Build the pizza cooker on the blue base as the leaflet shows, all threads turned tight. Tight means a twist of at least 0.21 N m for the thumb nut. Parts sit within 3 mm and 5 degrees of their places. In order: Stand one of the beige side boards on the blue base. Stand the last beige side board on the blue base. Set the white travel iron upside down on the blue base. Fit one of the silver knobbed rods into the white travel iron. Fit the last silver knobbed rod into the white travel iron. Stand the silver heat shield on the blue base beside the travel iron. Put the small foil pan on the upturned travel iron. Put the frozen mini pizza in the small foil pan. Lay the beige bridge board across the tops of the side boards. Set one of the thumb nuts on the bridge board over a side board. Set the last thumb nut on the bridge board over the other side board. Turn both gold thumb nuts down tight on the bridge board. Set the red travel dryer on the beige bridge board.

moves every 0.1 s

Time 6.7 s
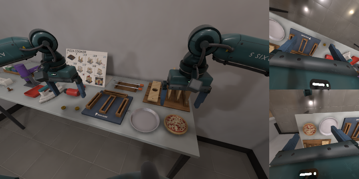C538 R540570314500600499401500511110e607526282 L430573333499600500401499511110e379529279

hold
R500503500 L500503500
R500509500e500509500 L500509500e500509500
R500515500e500516500 L500515500e500516500
R500516500e500517500 L500516500e500517500
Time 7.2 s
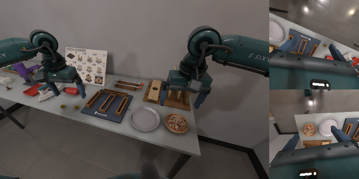C538 R540570314500600499401500511110e607525282 L430574333499600500401499511110e378529278

R500509500e500510500 L500509501e500510500
R500503500 L500503500
hold
hold
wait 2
B501502499
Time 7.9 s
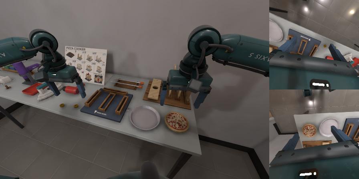C538 R540570314500600499401500511110e606526282 L431573333499600500401499511110e379530279

B503506498
B506510497
B509514495
B511518494
B512521493
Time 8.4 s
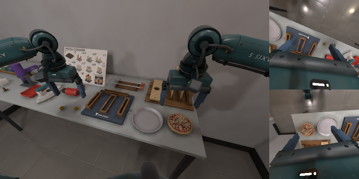C538 R540570314500600499401500511110e607526282 L430573333499600500401499511110e379530278

B514525492
B516528490
B518530489
B520533489
B521535489
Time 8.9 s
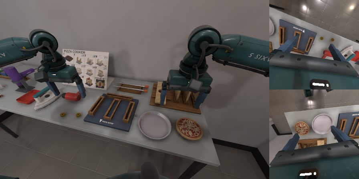C538 R540570314500600499401500511110e608526281 L430573333499600500401499511110e380530277

B522537488
B523538487
B524539486
B524540486
B524540486
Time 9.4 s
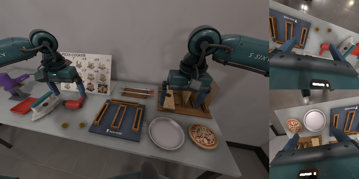C538 R540570314500600499401500511110e608526281 L430573333499600500401499511110e380530276

B524540486
B523539487
B523538487
B522537487
B521535488
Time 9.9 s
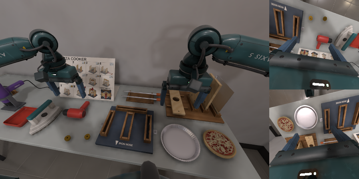C538 R540570314500600499401500511110e608526281 L431574333499600500401499511110e380530277

B520533489
B518530490
B516528491
B514525492
B513521493
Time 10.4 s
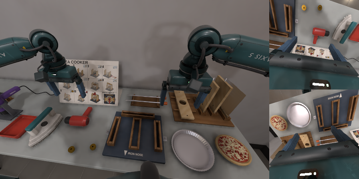C538 R540570314500600499401500511110e608526282 L431574333500600500401500511110e380530277

B511517494
B508514495
B505510496
B503506498
hold
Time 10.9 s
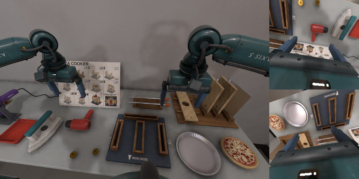C538 R540570314500600499401500511110e607526282 L431574333500600500401500511110e379530278

hold
hold
hold
hold
R505500503500508502460 L496503499500492500460
R512501507500516504460 L491505498500483500460
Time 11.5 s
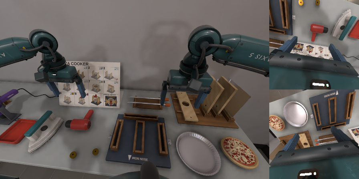C538 R540570314499600499401499515105e607527281 L430574333499600500400499507105e378530278

R519501512501526506460 L486509498500473500460
R524501515501534507460 L482511497500465500464
R528501517501538508460 L479512496500461500500
R529501518501538509462 L478513496500460500500
R529500518501538509500 L479513497500461500500
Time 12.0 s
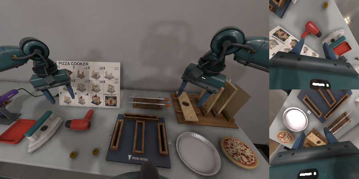C538 R553570322487599505427487567060e617530272 L420579331500600500414500449060e374533272

R529500519501539508500e515501480 L479513497500460500500
R529500519501539508500 L479513497500460500500
R530500519501539508500 L478513496500460500500
R531500519501538508500 L478513496500460500500
R531499520501538508500 L478513496500460500500
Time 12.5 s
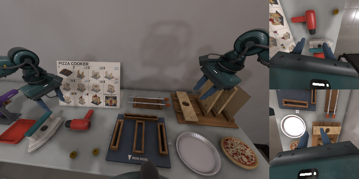C538 R568571332481597518490480597040e623532263 L409586330500600500469500405060e370537264

R531499520501538509500 L478514496500460500500
R532500520501539509500 L477514497500460500500
R532501519501539508500 L478513497500460500500
R532502519501538508500 L478513497500460500500
R532503518501538508500e503500494 L478513497500460500500
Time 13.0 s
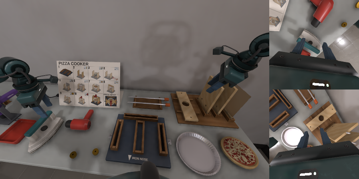C538 R585571342484593532557482580040e626534258 L398593328500600500540500408060e368539257

R532504518501539508500e502500496 L478513497500460500500
R531504518502539508500e501500498 L479513496500461500500
R531505518501539508500e499501502 L479513496500461500500
R532506517501539509500e499501502 L479512497500460500500
R530506516501537508500 L480512497500462500500
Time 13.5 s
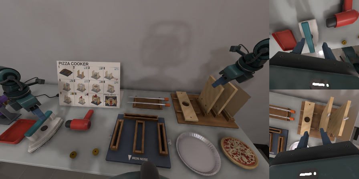C538 R602573351497591541597493523040e626534258 L386600326500600500590500457060e367541252

R524506512501530506500 L484510498500469500500
R517505509501522505500 L488507498500477500500
R509503505501512503500 L494503499500488500500
R503501502 L498501500500496500500
hold
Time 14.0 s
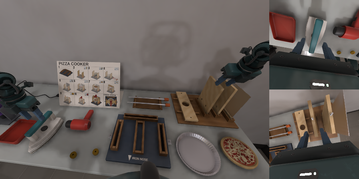C538 R610576355504591542599501489040e625535260 L381604325500600500600500491060e367541250

hold
R502509502499500499500 L502507499
R503519505 L503514499499501501500
R503529510499500499500 L502520499498501501500
R502532514 L501521500
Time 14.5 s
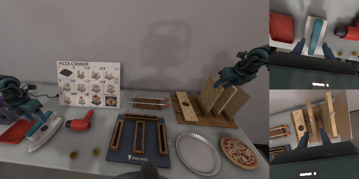C538 R610583357505591541599499489040e625537262 L382609325499600499599501490060e367541252

R502529513 L500519499
R501522510 L500516499
R501512505 L500509500
R500504502
R500500500500500500500
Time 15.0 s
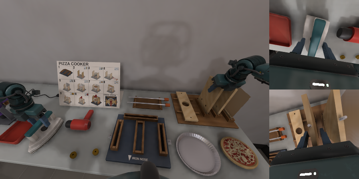C538 R611592361505591541599499489040e623541265 L382616325499600498599501490060e367542253

R500499500500500500460 L500499500500500500460
L500499500500500500460
L500500500500500500460
L500500500500500500460
L500500500500500500460
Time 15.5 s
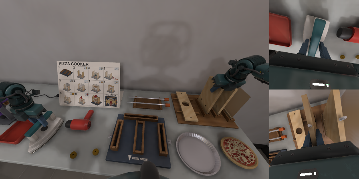C538 R611592361505591540599499489012e622541266 L382615325499600498599501490031e367542253

hold
hold
hold
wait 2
R500489500 L500489500
R499478499 L501478500500500499500
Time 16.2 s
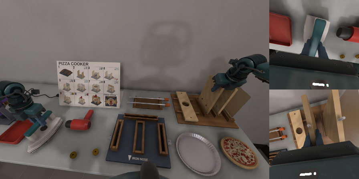C538 R611589361505591540599499489012e623540265 L382613324499600498599501490026e367542252

R491466497 L504465501500500496500
R481463493 L507459499500500493500
R466468488 L512461500499500488500
R454478483 L516470499499500483500
R448484481e498488501 L519475500498500481500
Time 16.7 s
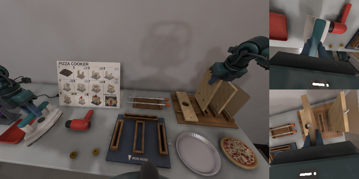C538 R595575356506591540599499489012e622535265 L387596324520598497597480490026e367540251

R447486480e495489506 L519475499498500480500
R446489480e493491509 L519474500498500480500
R445492480 L519474499498500480500
R446495480 L519473500498500481500
R445497480 L519472499498500480500
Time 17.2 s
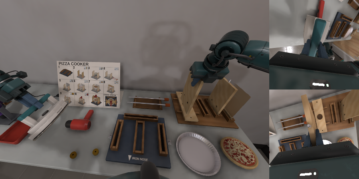C538 R567570346506591540599499489012e618530270 L398583324553585493584447492026e367540252

R446499480 L519472499499500480500
R445501480 L519472499498500480500
R446501480 L519472499498500480500
R446502480e472491524 L519471499498500480500
R445502479 L518471499498500480500
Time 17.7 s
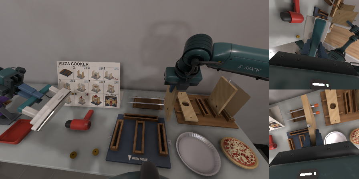C538 R539571335506591541599499489012e606527282 L407569324579561491561421494026e367540252

R445502479 L517471499498500480500
R445501480 L517471500498500479500
R446501481 L517471500498500479500
R446501480 L517470499498500479500
R446501480 L516470499498500479500
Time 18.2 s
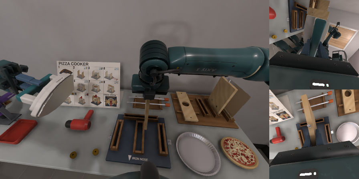C538 R510572325506591541599498489012e584524295 L416555324595529489529404497026e367540253

R446502480 L515471499498500480500
R446504480 L514473499498500481500
R447509480e447498507 L512477499498500484500
R451513482 L508482499499500487500
R461515486 L504490500
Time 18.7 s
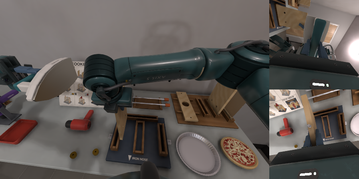C538 R483577315506591541599498489012e557523300 L422544324599502489502400499026e367541253

R473514490 L502496500500500497500
R486508495
R496503498
L500499499499500498500
hold
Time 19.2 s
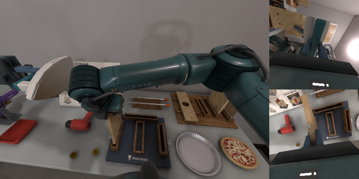C538 R478580313505591541599499489012e550525300 L423544324599501489501400500026e367541253

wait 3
L500498500
hold
hold
L501498499
hold
hold
R499500498
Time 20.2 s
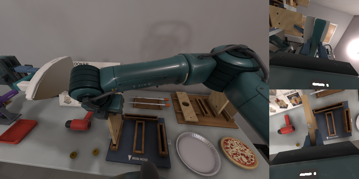C538 R478580313506591541599499489012e550525300 L423544323599501489501400500026e367541253

R498502497
R498506498
R499508499
R500509500
R500509499
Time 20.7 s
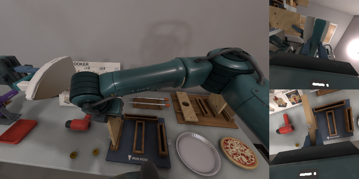C538 R478584313505591541599499489012e549527300 L423544323599501489501400500026e367541253

R500510499
R500512499
R500513500
R500512500
hold
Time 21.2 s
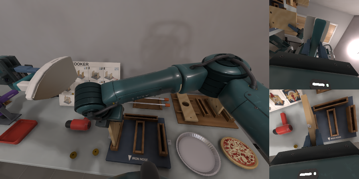C538 R478590313506591541599499489012e548530300 L423544323599501489501400500026e367541253

R500501499
hold
hold
R500502500500500500528
hold
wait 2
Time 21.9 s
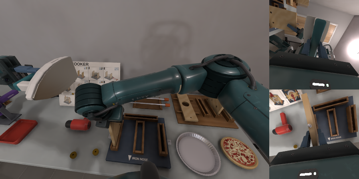C538 R478590313506591541599499489029e548531300 L423544323599501489501400500026e367541253

hold
hold
R500493499
R500482500
R501468500
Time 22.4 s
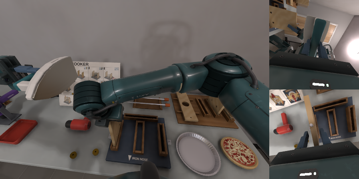C538 R477587313505591541599499489040e548529300 L423544323599501489501400500026e367541253

R503454501
R509447502
R519447505
R531455508
R542465511e542478492
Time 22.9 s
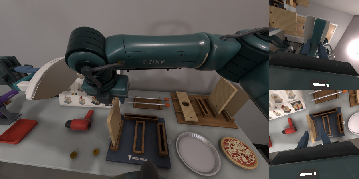C538 R485562315505591541599499490040e557517298 L423544324599501489501400500026e367541253

R549479513e550481489
R553492514500500500500e554492488
R555501515
R557503515
R557503515
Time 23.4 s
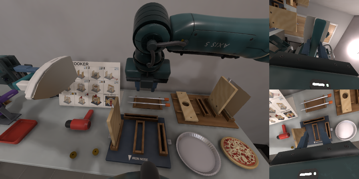C538 R512557322505591541599499490040e584514292 L423543323599501489501400500026e367541253

R556503514500500500500
R556503514
R556503515
R556503515
R556503515
